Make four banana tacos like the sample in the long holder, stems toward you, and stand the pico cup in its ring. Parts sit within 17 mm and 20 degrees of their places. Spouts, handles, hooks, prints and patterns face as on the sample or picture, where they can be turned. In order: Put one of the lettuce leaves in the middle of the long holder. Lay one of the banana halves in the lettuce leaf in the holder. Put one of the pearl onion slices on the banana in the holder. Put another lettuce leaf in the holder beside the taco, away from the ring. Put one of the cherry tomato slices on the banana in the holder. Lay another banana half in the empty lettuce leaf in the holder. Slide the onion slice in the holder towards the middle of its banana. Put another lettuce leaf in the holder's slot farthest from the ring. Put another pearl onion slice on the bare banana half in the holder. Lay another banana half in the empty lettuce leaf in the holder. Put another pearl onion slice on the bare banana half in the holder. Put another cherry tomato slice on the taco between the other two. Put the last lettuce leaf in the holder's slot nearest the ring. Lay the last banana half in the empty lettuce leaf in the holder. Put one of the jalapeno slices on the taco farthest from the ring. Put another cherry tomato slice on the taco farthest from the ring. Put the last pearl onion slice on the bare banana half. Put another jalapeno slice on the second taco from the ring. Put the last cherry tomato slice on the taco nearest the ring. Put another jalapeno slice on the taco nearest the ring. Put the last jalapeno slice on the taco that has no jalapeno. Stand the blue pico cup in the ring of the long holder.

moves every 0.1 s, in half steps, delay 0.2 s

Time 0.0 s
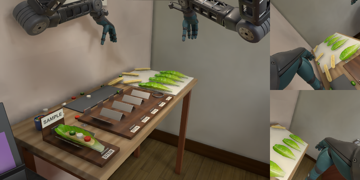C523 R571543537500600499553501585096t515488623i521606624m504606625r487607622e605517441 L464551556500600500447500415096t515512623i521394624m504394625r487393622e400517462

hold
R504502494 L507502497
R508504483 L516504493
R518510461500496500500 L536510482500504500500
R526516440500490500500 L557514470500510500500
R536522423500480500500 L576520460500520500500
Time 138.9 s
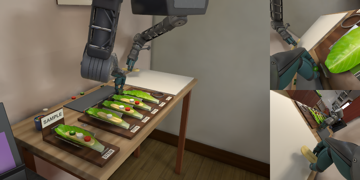C523 R497604613475597508473501404027t515526625i524567625m507568625r490542560e573513584 L478615535485598509448500415008t515469624i516436626m507456567r490458560e467552422

R512490385498508501500 L487440427495500494500e479494433
R514498384498510501500 L484466404492500486500e476488417
R513500382498510501500 L482488394489500481500e474482413
R514500384498510501500 L478500392487500480500
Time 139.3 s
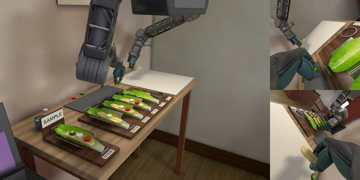C523 R500600592476597509469501405027t515526625i523567626m507568626r490542559e588507583 L477600524488599507448500415008t515469624i515436626m507456567r490458560e463551410

R512500385498508501500 L477502390487500480500t500494498i501507498
R513498387498508501500 L477502390487500480500t500493498
R513498387498510501500 L478502392486500478500m500500499
R515500386498510501500 L480502391486500478500r500500499
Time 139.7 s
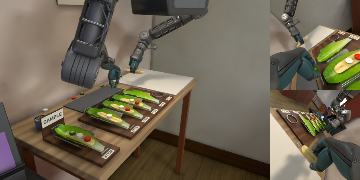C523 R502600568476597510462500407027t515526625i523567626m507568626r490542559e595504582 L473600501502600499448500415008t515469624i515436626m507456567r490458560e457545391

R515500386500510500500 L480500391487500480500t501493499
R515500386500510500500 L478502392487500480500t501494499i501506499e480444426
R513498387498510501500 L479502393488500479500t501495499i501505499m500500501r500500501e483442433
R513500387498508501500 L481502399489500481500e483440437
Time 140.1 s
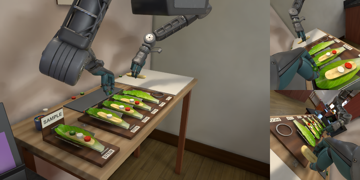C523 R505600545477597512456500410027t515526625i523567626m507568626r490542559e598505580 L469600478517598489448500415007t515469624i515436625m507456566r490458559e451534375

R513500387500508500500 L483502407492500486500e485442446
R512500394500508500500 L487500431495500494500
R511498407500506500500 L494500457497500497500
R508498435500504500500 L499500483
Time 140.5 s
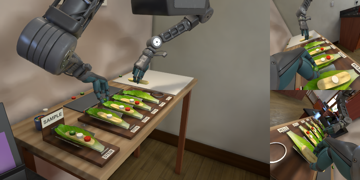C523 R508600521477597513450500413027t515526625i523567626m507568626r490542559e600514574 L465600458528594483448500415008t515469625i515436626m507456567r490458560e448522364

R505500458 L498502496
R503500481
R501500493 L500500500
hold
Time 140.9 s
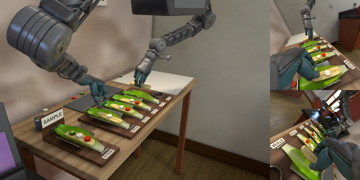C523 R509600508478597513448500415027t515526625i523567626m507568626r490542559e601520568 L465600454529594482448500415008t515469625i515436626m507456567r490458560e448520363

hold
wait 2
R501510502 L499508498
R503524501 L500516496
R504540500t499506498i500497499m499496498 L500526496
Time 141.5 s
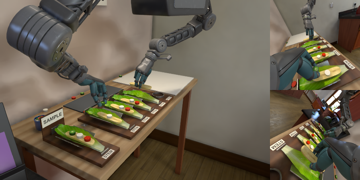C523 R509600508478597513448500414027t515526625i523567626m507568626r490542559e601520568 L465600454529594482448500415008t515469625i515436626m507456567r490458560e448520363

R506550499 L499532494
R504546500 L498532496
R503536501 L501528497
R501526502 L500522500
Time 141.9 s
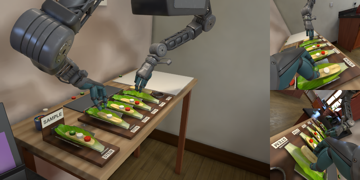C523 R510608508478597513448500414026t514526624i524567625m506568625r490542559e600523566 L465606453529594482448500415008t515469625i515436626m507456567r490458560e450523364

R500522500t500505499i500499500m500498499 L500518500t500496499i500504499
R500514500t500502500m500499500 L499512498t500499500i500501500
R500506500t500499500i500501500m500501500 L499506498t500501500i500499500
Rt500497500i500504500m500503500 Lt500503500i500497500
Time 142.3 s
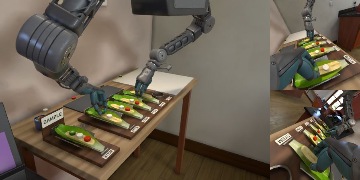C523 R511614508478597513448499414027t514526624i524567625m506568625r490542559e599525565 L465610453529594482448500415008t515469625i515436626m507456567r490458560e451525365

Rt500495500i500506500m500505500 Lt500505500i500495500
R500504500t501493500i500509500m500506500r500499503 Lt500509500i500491500m500500502r500501503
R500502500t501493500i500509500m500503500r500499505 Lt500507500i500494500r500501504
R500498500t501492500i501510501r500499505 L500494500i500498500m500500505r500501505
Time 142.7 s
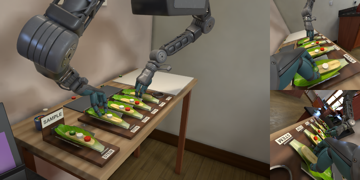C523 R511614508477597513448499414031t514524624i523568625m506572625r490541559e599525565 L465611453529594482448500415014t515473625i515432626m507456567r490458560e451525365

R501492502502500499500i501510501r500500504 L500488500m500500505
R502482499t501493501i501509501 L498480501
R499470498t501502501i501500501m500495500r500500502 L495474502r500500501
R485448491 L479462507501500502500
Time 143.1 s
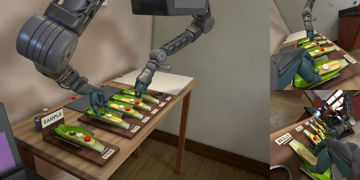C523 R511613508478597514448500414042t515518624i524575625m506574625r490540565e600524566 L465609453529594482448500415021t515479625i515428626m507456573r490460565e450524364

R467434484499500498500t500506500i500495500 L458452514504500505500
R436446469498500496500t499505500i499494500 L433464521508500514500
R411470457495500494500t500504499i499497499m500499499r500500499 L417482526514500522500
R398488449493500490500t500506499i499497499m500497499r500500497 L411496526517500529500
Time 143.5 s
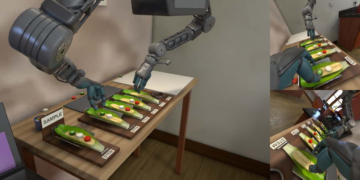C523 R506602506478597513448500414035t516521625i524574626m506569625r490540566e597526566 L459601455526595484448500415021t515479625i515428626m507456574r490460566e446520364

R397496450492500488500t500502500i500499500m500499500r499500500 L413498526518500531500
R397500450492500488500t500504499i500498500m500498500r500500499 L416500528518500531500
R397500450493500490500t500498501i500499501m500502501r500500502 L418500528518500531500
R397500450493500490500 L416502527519500533500
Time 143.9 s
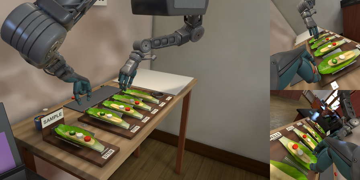C523 R486600496486599509448500414028t515526624i523570625m506568625r490540565e576540558 L440600461507600496448500415021t515479625i515428626m507456574r490460566e444519364

R398500449493502490500 L416500527521500532500
R398500449493502490500t500499500 L416502528520500530500
R399498451493500490500 L416502528518500531500
R404498455494500492500 L416502527518500531500
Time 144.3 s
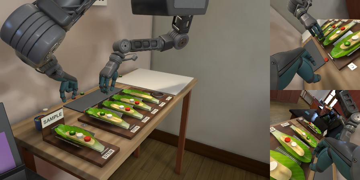C523 R464600485493600504448500415030t515524625i523569626m506569625r490540566e552546548 L422600468484598510448500415021t515479625i515428626m507456574r490460566e443521366

R413500458495500494500 L417502526518500531500
R438502469 L421502524516500526500
R461500480499500498500 L428502525512500521500
R482500493 L445500520508500512500
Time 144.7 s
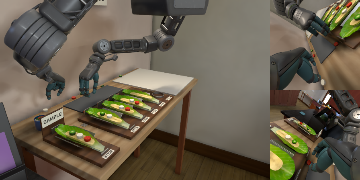C523 R446600475500600500448500415030t515524624i523569626m506569625r490540566e534545538 L404600474464591522448500415021t515479625i515428626m507456574r490460566e443524370

L466502513
L485500505
hold
hold
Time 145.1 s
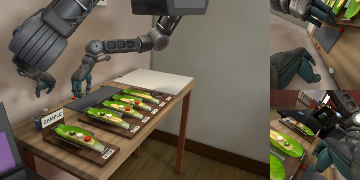C523 R442600474500600500448500415030t515524624i523569626m506569625r490540566e531545537 L393600477457587526448500415021t515479625i515428626m507456574r490460566e442527374

hold
hold
R501508502
R503520501
R504542500
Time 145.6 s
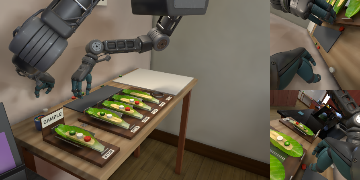C523 R442600474500600500448500415030t515524624i523569626m506569625r490540566e531545537 L393600478457587526448500415021t515479625i515428626m507456574r490460566e442527374

R504558498
R504564500
R503562501
R503552501
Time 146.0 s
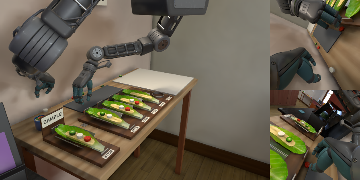C523 R443611474500600500448500415030t515524624i523569626m506569625r490540566e532546534 L393600477457587526448500415021t515479625i515428626m507456574r490460566e442527374

R500542500
R500532500
R500526500
R500514500
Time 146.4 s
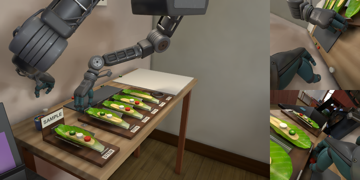C523 R443620474500600500448500415030t515524624i523569626m506569625r490540566e531546531 L393600477457587526448500415021t515479625i515428626m507456574r490460566e442527374

hold
hold
R503500501t499502500
R503494501t499506500i500494500m500495500 L500500500
R503498501
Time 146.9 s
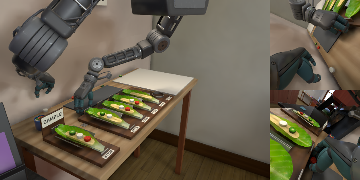C523 R443621474500600500448500415031t516523624i523569626m506569625r490540566e531546531 L393600478457587526448500415021t515479625i515428626m507456574r490460566e442527374

R500504500t500505500i500494500m500495500
Rt500505500i500494500m500495500
Ri500494500m500495500
Rt500505500i500493500m500495500
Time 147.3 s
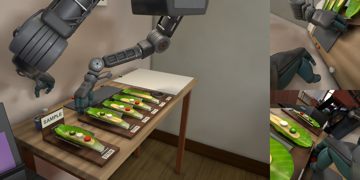C523 R443621474500600500448500415021t515528625i523563626m506564625r490540566e531546531 L393600478457587526448500415021t515479625i515428626m507456574r490460566e442527374

R500504500t500504499i500498499m500499499
Rt500508497i500497498m500498498r500500498
Rr500500497
Rt500509498i499496499m500496499
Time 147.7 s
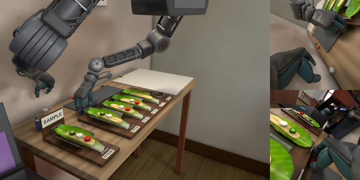C523 R443621474500600500448500415017t515528625i524559626m506562626r490540566e531546531 L393600478457587526448500415021t515479625i515428626m507456574r490460566e442527374

Rt501508499r500500497
R500498500
R500494500r500500497
R500484500
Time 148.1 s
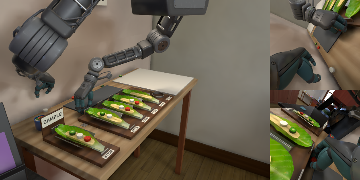C523 R443621474500600500448500415015t515530624i524559626m506561625r490540563e531546531 L393600478457587526448500415021t515479625i515428626m507456574r490460566e442527374

R501472502
R501452502i499495499r500501498
R504434498
R516422486500502500500
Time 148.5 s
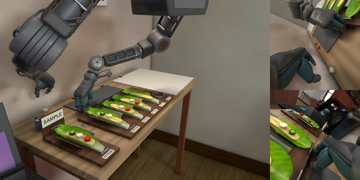C523 R443617474500600500448500415014t515531625i524559626m506561625r490540560e532546533 L393600478457587526448500415021t515479625i515428626m507456574r490460566e442527374

R534424474500504500500
R557448455500508500500
R573474443500514500500
R579492436499518498500
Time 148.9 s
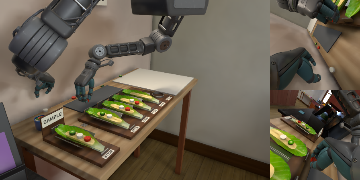C523 R448602471500600500446500416014t515531625i523559626m506561625r490541559e538547536 L393600478457587526448500415021t515479625i515428626m507456574r490460566e442527374

R582500437499520498500
R580500438500518500500
R580500438500518500500
R571500442500516500500
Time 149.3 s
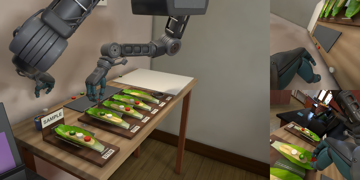C523 R464600458500600500436500424014t515531625i523559626m506561625r490541559e552552530 L393600478457587526448500415021t515479625i515428626m507456574r490460566e442527374

R563502450500512500500
R544500465500506500500
R528500479
R511500491
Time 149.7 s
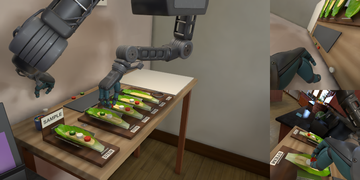C523 R478600446500600500428500430014t515531625i523559626m506561625r490541559e563554523 L393600477457587526448500415021t515479625i515428626m507456574r490460566e442527374

hold
hold
hold
R500500500500502500500
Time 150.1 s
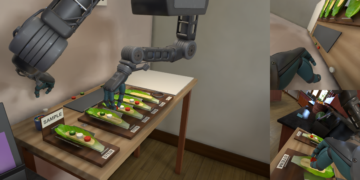C523 R481600444500600500428500430014t515531625i523559626m506561625r490541559e564554522 L393600478457587526448500415021t515479625i515428626m507456574r490460566e442527374

hold
hold
hold
L500508500
L502520499
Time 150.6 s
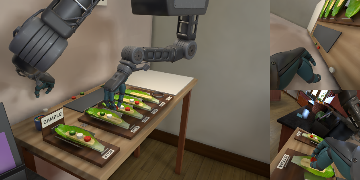C523 R481600444500600500427500431014t515531625i523559626m506561625r490541559e565554522 L393600478457587526448500415021t515479625i515428626m507456574r490460566e442527374

L502540499
L504556500
Rt502507498 L504560500
L504558500
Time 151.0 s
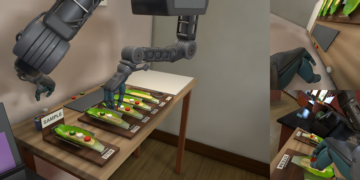C523 R481600444500600500428500431014t515531625i523559626m506561625r490541559e565554522 L393607477457587526448500415021t515479625i515428626m507456574r490460566e443530376

L502548499
L499540498
Rt501506499m500498499 L499532498
Rr500500501 L500524500
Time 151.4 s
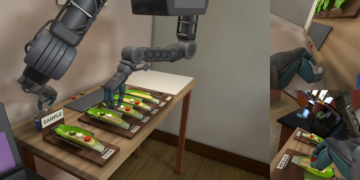C523 R481600444500600500428500431014t516531624i523559626m506561625r490541559e565554522 L394618477457587526448500415021t515479625i515428626m507456574r490460566e446534381

L500514500
Lt500499500
Rr500500501 Li500499500
hold
R500500500 L502508499t501499500
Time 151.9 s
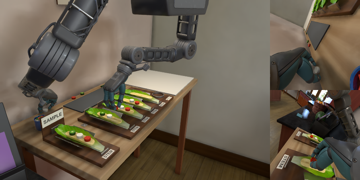C523 R481600444500600500428500431014t516530625i523559626m506560625r490541560e565554522 L394620477457586527448500415021t514479625i515428626m507456574r490460566e446536382

R499508498 L502500499i500500499
R502516495 L502494499t501494500i500506500
R503528492 L500498500i500505500
R502534490 L499504498t500495500
R501534493 Lt500495500i500506500
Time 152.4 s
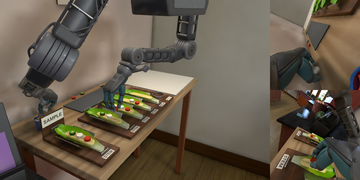C523 R481602444500600500428500431014t516530625i523559626m506560625r490541560e565554521 L394620477457587526448500415017t515476625i515431625m507456574r490460566e446535382

R502530495 L500502500t500495500
R501524497 Li501506500
R499518498t501505499i500497499m500499500 Lt501499500i501503500
R500512500t500502500i500499500 Lt501495498i501506498r500500499
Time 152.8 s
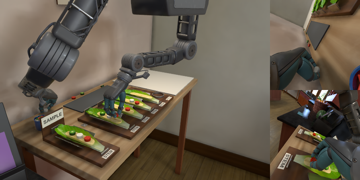C523 R481609442500600500428500431014t516530625i523559626m506560625r490541560e564554520 L394620477457587526448500415010t514471625i515435626m507456574r490460566e446535382

R500506500t500499500i500501500m500501500 Lt501494498i501507498m500500497r500500497
Rt500497500i499503500m500503500 Lt500493498i501508498
Rt500495500i500505500m500505500 Lm500500497r500500497
Rt500492499i500512499m500509500r500499503 Lm500500497r500500497
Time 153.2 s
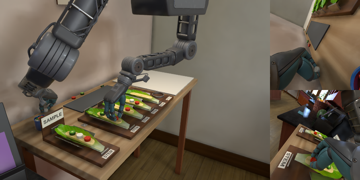C523 R481611442500600500428500431016t515529625i524560626m506561626r490541560e564554520 L394620477457587526448500415009t515470624i515436626m507456572r490460564e446536382

Rt500496499i500509499m500506499r500499504 Lm500500497
R500496500i500505500m500503500r500499504 L499498498
R500490500t500501500r500500503 L499494498m500500497r500499498
R501478502i500499500 L500482500t501494499
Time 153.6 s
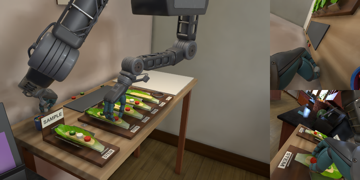C523 R481611442500600500428500431032t515523624i523570625m506569625r490540563e564554520 L394620477457587526448500415008t515470624i515437626m507456569r490460561e446535382

R501468506 L500466500t501495499i501505499m499500499r500499499
R500456529r500500501 L503440501
R499450557500502500500 L511420504m500500501r500500501
R498466589500506500500 L541422513m500500501e498470461
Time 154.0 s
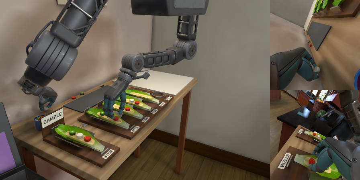C523 R481606443500600500428500431030t515524624i523569626m506569626r490540565e565554522 L394615477457587526448500415009t515470624i516437626m506456567r490459559e445532378

R497486606500510500500 L574440519499500498500e514482468
R500498614502514499500 L600468528498500496500e528502479
R499500616502518499500 L606486532498500496500e538518492
R497502615500520500500 L610498532498500496500e550530500
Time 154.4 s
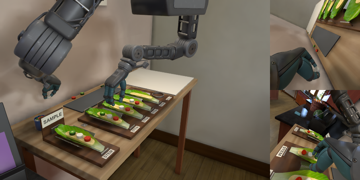C523 R481600462500600500424500435030t515524624i523569625m506569626r490540566e571551535 L405601480458587525448500415009t515470624i516437626m506456567r490459560e447528372

R497500615500522500500 L612500531498500495500e557532505
R497500615500522500500 L610500530498500495500e562536512
R497500615500522500500 L610500530498500495500
R498502615500522500500 L610500532498500495500
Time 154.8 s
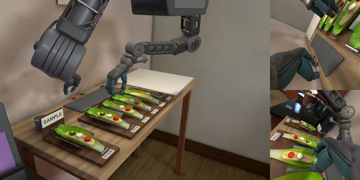C523 R480600486500600500415500447030t515524624i523569625m506569626r490540566e578546547 L427600486461589524448500415009t515470624i516437626m506456568r490459560e458535373

R498500615500522500500 L610500532498500495500
R497500615500522500500 L610500530496500495500
R497502615500522500500 L610500530496500495500
R498502615502522499500 L610498532498500495500e585522528
